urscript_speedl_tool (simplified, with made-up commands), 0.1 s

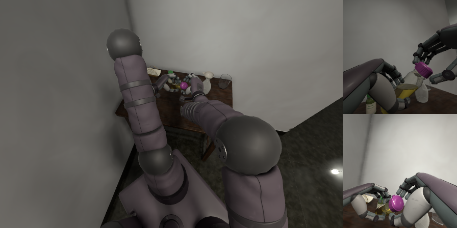R 75 553 571, -38 66 65, 28 -59 76, 51, tips 15 8 139, 21 74 141, 4 74 140, -12 74 136, -27 77 120. L 42 608 629, 80 55 24, -24 66 -71, 37, tips 15 -13 140, 21 -64 141, 4 -64 140, -12 -62 136, -28 -62 121. Camera 1432, 0 83 56, 100 0 0

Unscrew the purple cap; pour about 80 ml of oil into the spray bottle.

right: speedl(in_tool([0.000, 0.000, 0.000, 0.00, 0.00, 0.00]), a=5)
right: rq_move(156)
right: set_thumb([0.001, 0.013, 0.000])
right: set_index([0.000, -0.014, 0.000])
right: set_middle([0.000, -0.013, 0.000])
right: set_ring([0.000, -0.013, 0.000])
right: set_little([0.000, -0.013, 0.000])
left: speedl(in_tool([0.000, 0.000, 0.000, 0.00, 0.00, 0.00]), a=5)
left: rq_move(205)
left: set_thumb([0.000, 0.000, 0.000])
left: set_index([0.000, 0.000, 0.000])
left: set_middle([0.000, 0.000, 0.000])
left: set_ring([0.000, 0.000, 0.000])
left: set_little([0.000, 0.000, 0.000])
